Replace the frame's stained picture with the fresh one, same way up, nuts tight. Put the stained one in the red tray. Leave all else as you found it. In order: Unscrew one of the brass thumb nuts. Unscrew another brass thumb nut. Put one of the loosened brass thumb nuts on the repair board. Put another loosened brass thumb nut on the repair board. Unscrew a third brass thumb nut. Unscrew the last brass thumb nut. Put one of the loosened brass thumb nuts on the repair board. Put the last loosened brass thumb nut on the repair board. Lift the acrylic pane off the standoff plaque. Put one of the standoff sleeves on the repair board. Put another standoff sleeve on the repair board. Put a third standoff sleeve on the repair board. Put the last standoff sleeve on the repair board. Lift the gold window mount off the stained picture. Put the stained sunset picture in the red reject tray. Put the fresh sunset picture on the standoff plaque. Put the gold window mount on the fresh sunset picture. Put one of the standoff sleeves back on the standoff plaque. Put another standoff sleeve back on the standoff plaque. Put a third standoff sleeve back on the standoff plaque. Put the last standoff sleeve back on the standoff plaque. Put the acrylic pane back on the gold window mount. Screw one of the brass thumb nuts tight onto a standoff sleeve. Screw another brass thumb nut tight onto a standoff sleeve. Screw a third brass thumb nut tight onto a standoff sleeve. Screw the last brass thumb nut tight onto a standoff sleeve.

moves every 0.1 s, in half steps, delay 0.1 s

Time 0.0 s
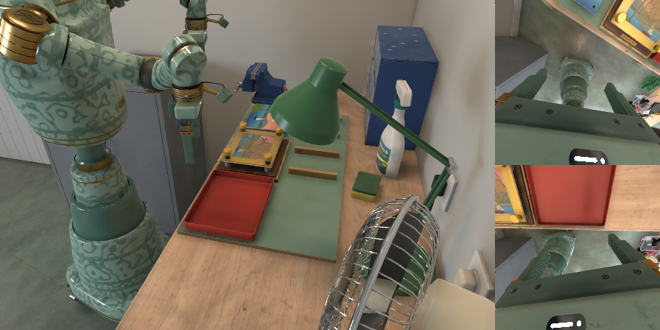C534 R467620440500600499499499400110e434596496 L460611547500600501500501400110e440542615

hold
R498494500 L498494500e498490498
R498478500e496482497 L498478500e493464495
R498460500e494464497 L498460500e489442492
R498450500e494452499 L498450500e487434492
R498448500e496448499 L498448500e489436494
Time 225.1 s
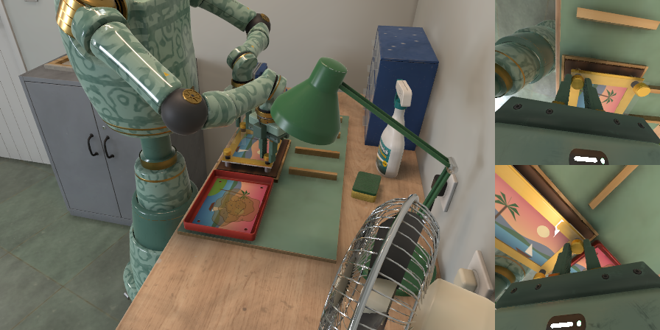C534 R513651473501600500569500428024e468586417 L494652523500600500594500465024e507588594

hold
hold
R500500500500542502500
R500500500500584502500
R500500500500600502500
R500500500500600502500
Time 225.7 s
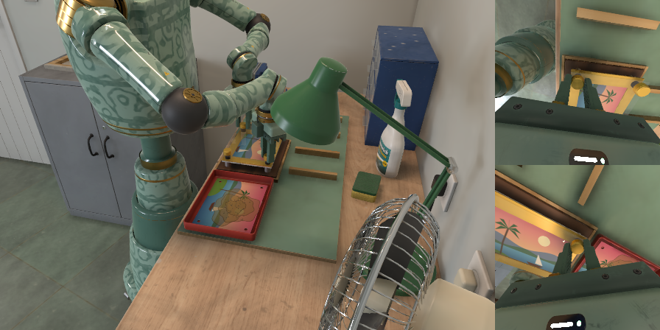C534 R513651473500600500536500407023e468586417 L494652523500600500594500465024e507588594

R500500500500600502500
R502500498500594502500
R500500498500560502500
R500500498500524500500
hold
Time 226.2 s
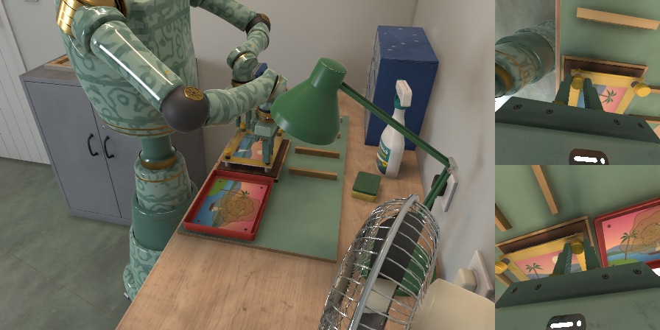C534 R514651474500600500467500406023e469585417 L494652523500600500594500465024e507588594

hold
R500500498500536500500e496506501 L502498500500510500500
R500500498500570502500 L502498500500522500500
R500500498500586502500 L502498500500528498500
R500500498500582502500 L502498500500526498500
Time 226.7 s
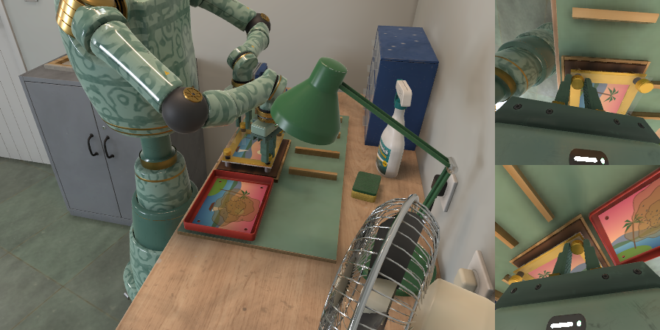C534 R514651473500600500438500422023e468586417 L494652523499600500590501456024e507588594

R500500498500552502500 L502498500500516498500
hold
hold
hold
L502498500500452500510e495508503
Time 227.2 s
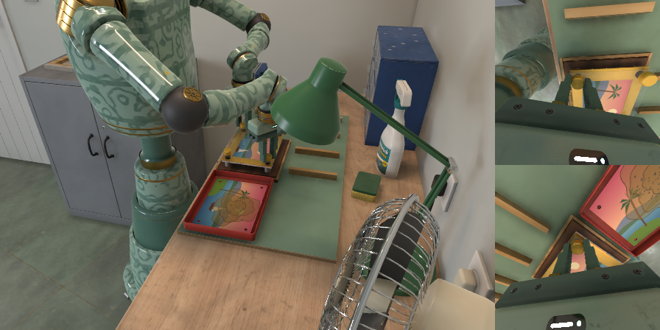C534 R514651473500600501417500444023e468585417 L494652523500600500585500448024e507588594

L502498500500402500508
L500498500500380500500
L498500500500380500500
L498500500500378500500
L500500500500380500500e491510503
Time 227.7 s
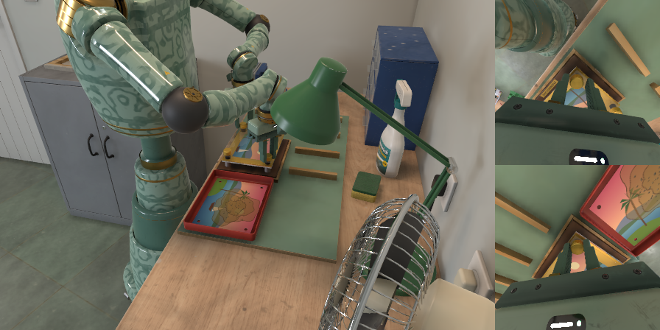C534 R514651473500600501417500444023e468585417 L494651523500600500594500535032e507589594

L500500500500380500500
L498500502500380502500
L498498500500380502500
L498498500500396500481
L498500498500480500500
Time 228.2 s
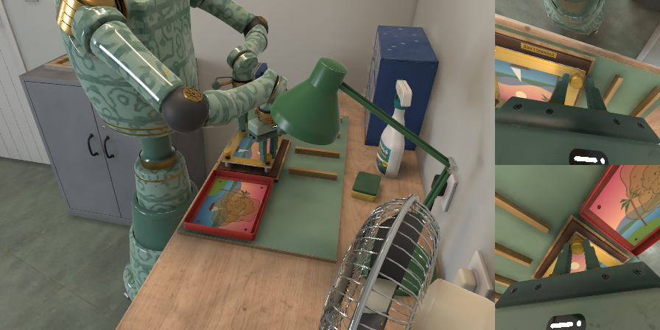C534 R514651474500600501417500444023e468585417 L494651523500600499503501600023e505591595

R500500498498500500500 L500500502502568500500e500500500
L502500502500612498500
L502500500500620498500
L502500500500622498500
L502500500500614498500
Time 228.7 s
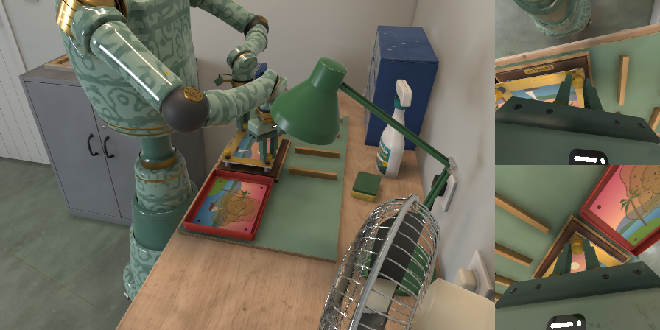C534 R514651474500600500417500444023e468585417 L494651523500600500579500562023e506590595

L502500500500574498500
hold
hold
hold
L502500500500550500500e498502500
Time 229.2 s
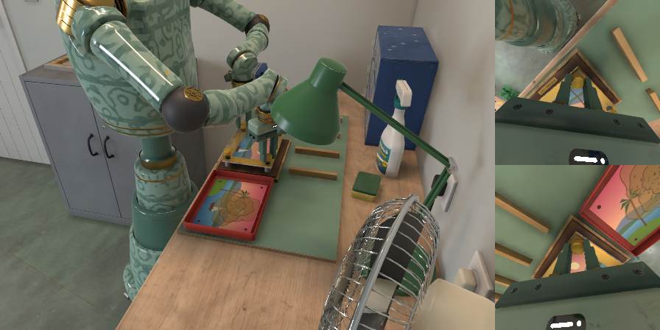C534 R514651474500600500417500444023e468585417 L494651523500600500594500534023e506589595

L502500500500600498500
L502500500500620498500
L502500500500612498500
L502500500500570498500
L502500500500526498500
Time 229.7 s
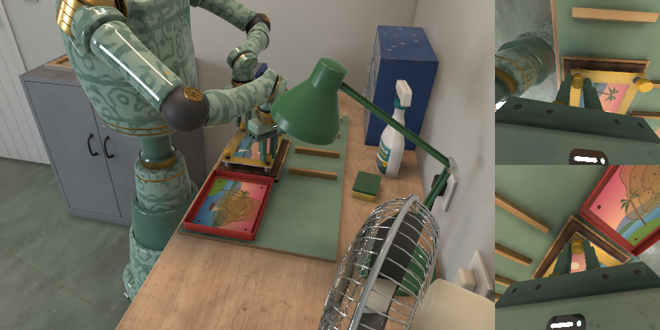C534 R514651474500600500417500444023e468585417 L494651523500600500588500453023e507588594

hold
hold
R500500498500532500500 L502500500500520498500
R500500498500558500500 L502500498500534498500
R500500498500544502500 L502500498500526500500
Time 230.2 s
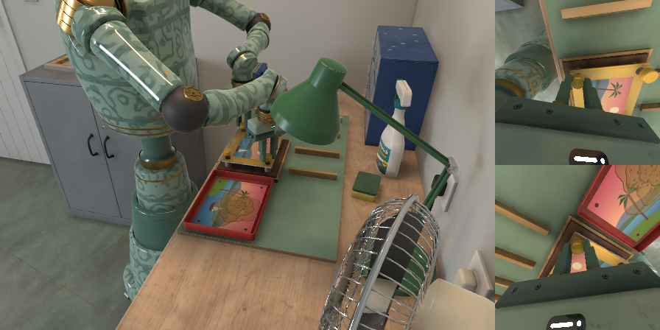C534 R514651474501600501407501462023e468585417 L494651523500600500579500439023e507588594

R500500498500518502500
hold
hold
L502500500500458500510e495508503
L502500500500414500500
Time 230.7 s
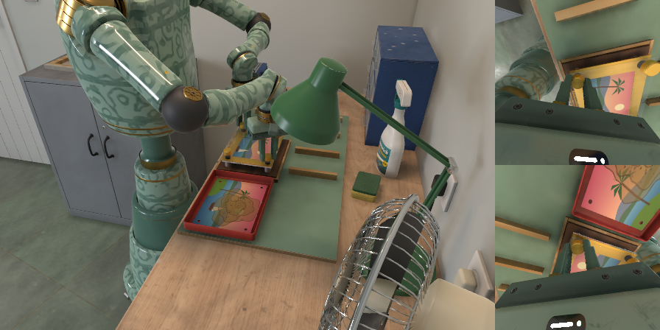C534 R514651474500600501405501469023e468585417 L494651523500600500583500444033e507588594

L500500500500394500500
L500498500500394500500
L500500500500394500500
L500500500500394502500e493508503
L498500500500394502500
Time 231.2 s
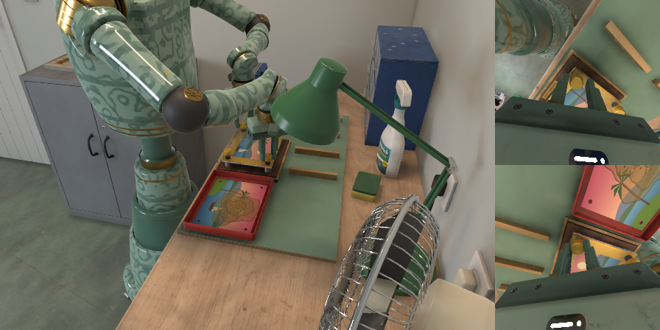C534 R514651474500600501405501469023e468585417 L494651523500600500593500538033e506589595

L498500500500408500480
L500498500500480500500
L502498500500554498500
L502498500500592498500
R500500498498504500500 L502498500500600498500e500498498
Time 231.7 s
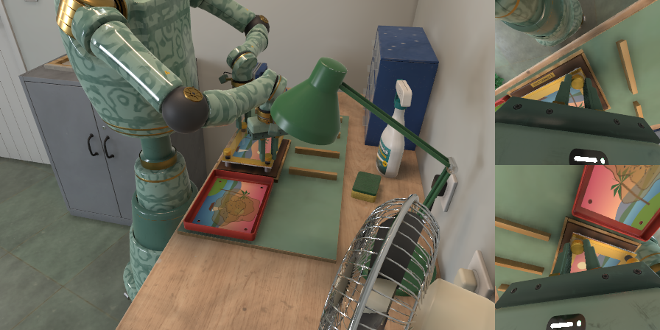C534 R514651474500600501405500470023e468585417 L494652523500600500592500539023e506589595

R500500498498520502500 L502498500500602498500
R500500498498534502500 L502498498500596498500
R500500498500526502500 L502498498500562498500
hold
R500500498500504500500
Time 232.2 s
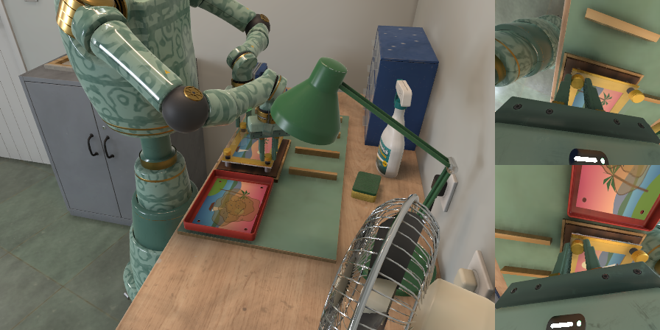C534 R514651474500600500401500485023e469585417 L494651523500600500597500478024e507589594

hold
hold
R500500498500452500510 L502498500500458500510
R500500498500400500509 L502498500500412500508
R500500500500380500500 L502500500500392500500e493508503
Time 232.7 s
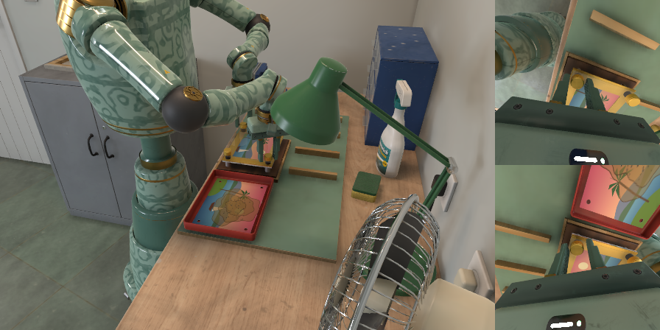C534 R514651473500600500412500453033e469585417 L494651523500600500600500508032e507589594

R499500504502380498500 L500500502500394500500
R497500504502380498500 L498500502500394500500
R496500501502378498500 L498500502500392500500
R498500502500378498500 L498500500500392502500
R498500500500378498500 L498498500500392502500
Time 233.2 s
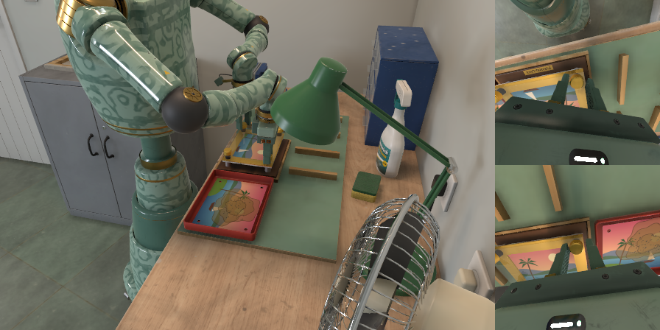C534 R514651473500600500504500400032e468585417 L494651523500600500548500588032e506590595

R498500500500380498500 L498498500500394500500e494510501
R498500502502380500500 L498500500500394500500
R500500502502378500500 L498500500500392502500
R502500502502378498500 L500500500500392502500
R502500500502380498500 L500500500500394500500
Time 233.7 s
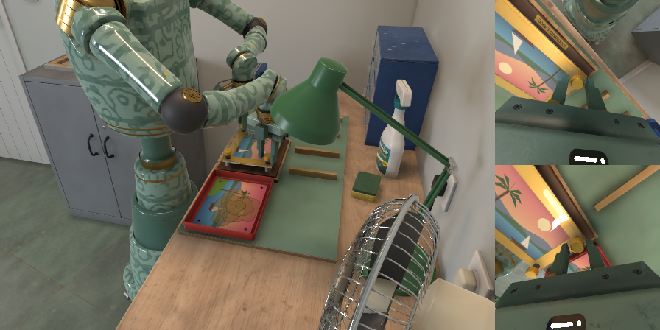C534 R513651473500600500592500460032e468586417 L494651523500600500452500588032e504592595

R500500500500380498500 L500500500502394500500
R500500500500378498500 L500500500500392502500e494508499
R500500500502378498500 L500498500500392502500
R500500500502378498500 L500498500500394500500
R500500500502396498481 L500500500500408500481
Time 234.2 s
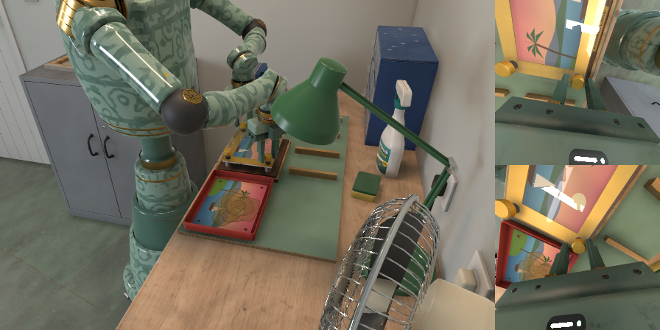C534 R514651473500600500576500565032e468586417 L494651523500600500400500508032e504593595

R500500500500480498500 L498500500500486500500
R498500498498568502500e496504501 L500500502500572500500e498500500
R498500498498614502500 L500498500500616498500
R498500500498622502500 L500498502500622498500
R498500500498622502500 L500498500500622498500
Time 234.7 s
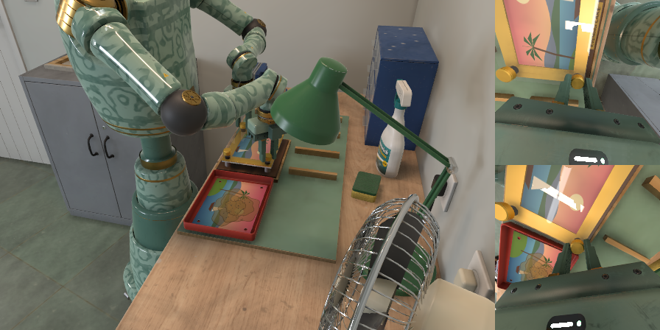C534 R514651473500600500597500523023e467587417 L494652523500600500417500556024e504592595

R498500500500622502500 L500498500500624498500
R498500500500624502500 L500498500500626498500e502498500
R500500500499626504500 L500498500500624500500
R500500500499626504500 L500498502500622500500
R500500500499624504500 L500498502500622500500
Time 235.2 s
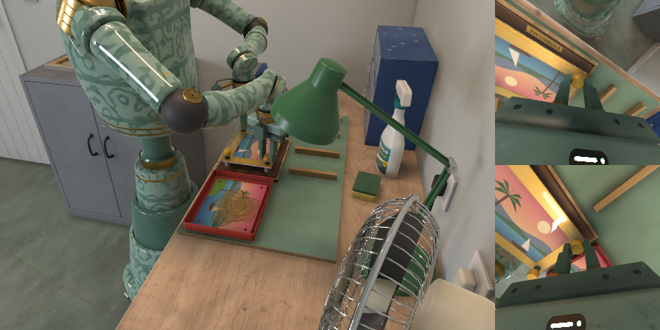C534 R513651473501600500571500429024e468586417 L494651523500600500503500600025e505591595

R500500500500622502500e500502502 L500498502500622500500
R502500500500624502500 L500500502500624498500
R502500498500624502500 L502500502500624498500
R502500498500616502500 L502500502500618500500e502498502
R500500500500574502500 L502498502500574500500
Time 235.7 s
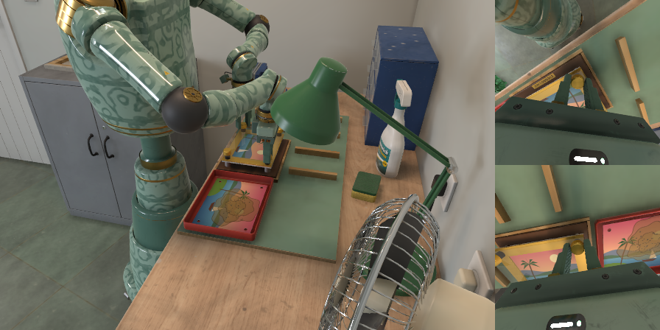C534 R514651473500600500459500409025e468585417 L494651523500600500595500532024e506589594

R500500500500530500500 L504498503500528498500
R500500500500506500500
hold
R498498500500504500500 L504498503500508500500
R500498500500528500500 L504498501500544498500
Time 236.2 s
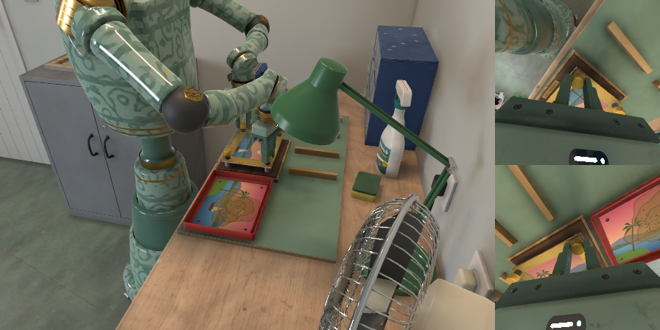C534 R514651473500600500447500415024e468585417 L494651523500600500598500519023e506589594

R500500500500550502500 L504498501500576498500
R500500500500540502500 L504498501500560498500
hold
L504498501500506500500
hold
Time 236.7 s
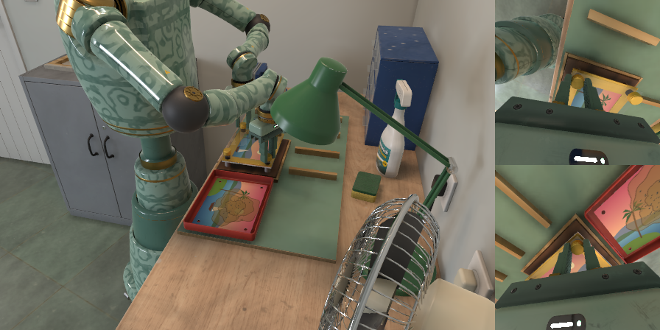C534 R514651473500600500429500430023e469585417 L494651523500600500598500483024e507589594

hold
R500500500500504500513 L504498501500500498512
hold
L500500500
hold
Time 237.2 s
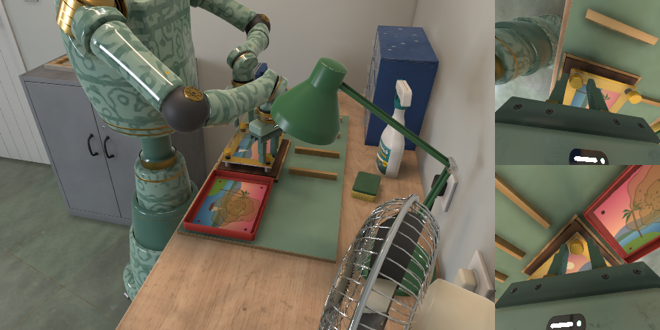C534 R514651473500600500428500431036e469585417 L494651523500600500598500482036e507589594

R500498500500498500500 L498498500
R500488500500488500500 L500488500500488500500
R498474500500476498500 L500476502500476500500
R484458497500460498500 L503464505500460502500
R466448494500446500514 L509454510500448502514
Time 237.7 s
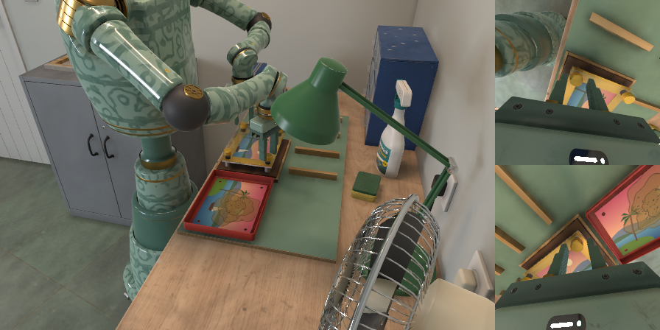C534 R513646473501600500441500420036e469582415 L495647524500600500600500499036e508586595

R443446490500436500500 L519446517500436500500
R425450488500430500500e473482457 L530444525500426500500
R419452485500428500500e469484456 L534446528500426500500
R423454485500432502500e474480461 L530452527500432500500
R437462488500446502500e481482470 L525464522500448500500
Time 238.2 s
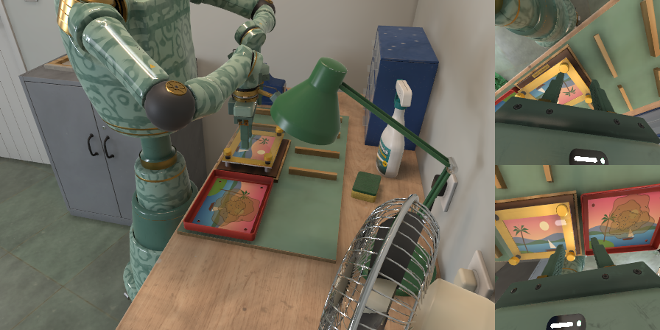C534 R497634470501600500493500400050e464578406 L501634529500600500584500554050e511577600

R457474493500462502500 L518474515502464500500
R476486496500478502500 L507486507502482500500
hold
L500500500
hold
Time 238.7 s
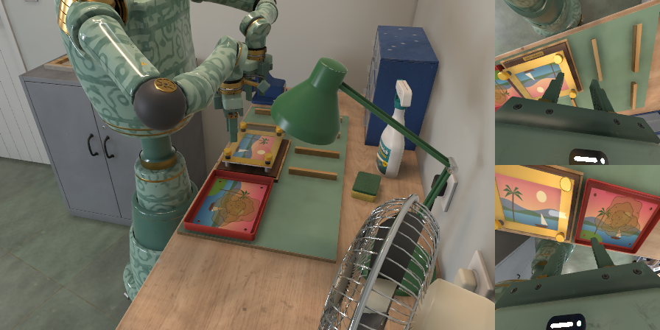C534 R489629469500600500517500401050e461575401 L504629532500600500570500571050e512571604

hold
hold
hold
hold
hold
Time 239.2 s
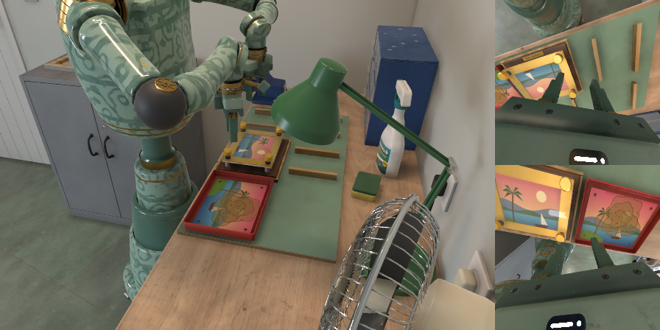C534 R489629469500600500517500401050e461575402 L505629532500600500570500571050e512571604

hold
